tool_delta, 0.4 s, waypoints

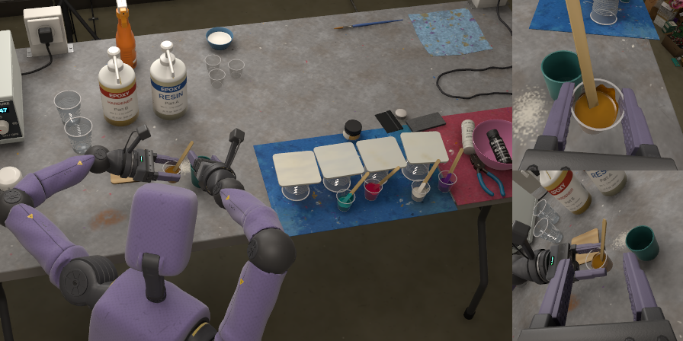R -58 1282 1130, -33 39 86, 89 42 16, 44. L -130 1392 1190, 94 30 13, 14 -1 -99, 40. Camera 2250, 3 76 65, 100 -4 0

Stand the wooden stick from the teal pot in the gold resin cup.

R500500499500500500500 L496492494505500498499
